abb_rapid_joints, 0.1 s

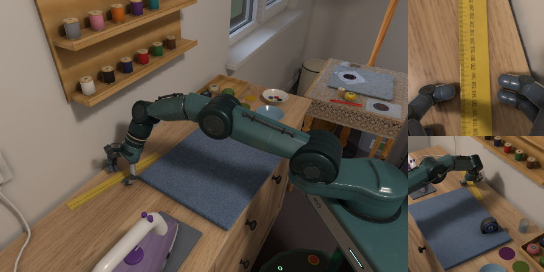R joints 25 15 72 40 34 55 0, 652 -315 4, 50 17 -85, 52 -84 14, 43, tips 0 -29 107, 10 29 109, -10 28 109. Torso joints 593. Camera 551 357 649, -19 -77 -61, -97 24 0
MoveAbsJ [24.8,15.3,72.0,40.0,33.5,55.1,-0.4], vmax, fine, tool0;
g_MoveTo 43.1;
Set_thumb [0.0,-29.0,107.3];
Set_index [9.7,28.6,109.3];
Set_middle [-9.7,28.4,109.2];
Set_torso [592.8];

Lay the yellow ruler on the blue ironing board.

MoveAbsJ [25.0,15.2,72.5,39.7,33.5,54.9,-0.7], vmax, fine, tool0;
g_MoveTo 24.3;
Set_thumb [0.0,-17.9,108.2];
Set_index [9.7,18.1,109.3];
Set_middle [-9.7,17.9,109.2];
